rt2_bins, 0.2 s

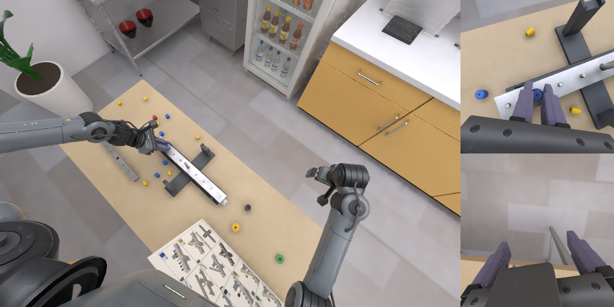R 520 -214 964, 21 0 -98, 0 -100 0, 94. L 383 417 931, 35 -36 -87, -72 -70 0, 18. Base. Head 26 69. Camera 210 25 1687, 33 16 -93, 44 -90 0

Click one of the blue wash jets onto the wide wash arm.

0 128 128 128 128 128 128 0 127 128 121 128 128 128 255 128 128 128 128 128
